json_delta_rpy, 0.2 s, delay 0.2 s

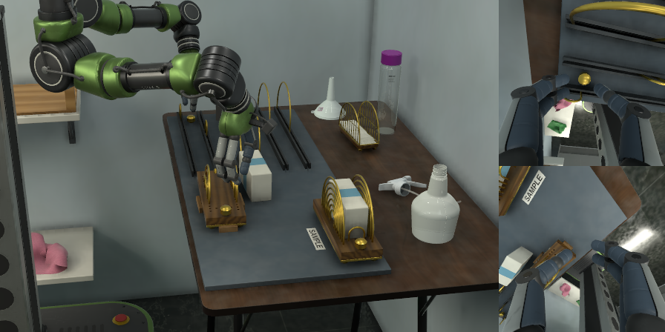R 404 -373 189, 0 0 -100, -64 -77 0, 28, tips 0 -23 145, 12 22 146, -12 22 146. L 383 337 67, 0 0 -100, 9 -100 0, 36, tips 0 27 145, 12 -26 146, -12 -26 146. Base. Camera 180 -1815 888, 15 89 -43, 99 -17 1

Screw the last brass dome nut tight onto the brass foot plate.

{"left": {"position": {"x": -0.1, "y": -1.4, "z": -9.1}}}
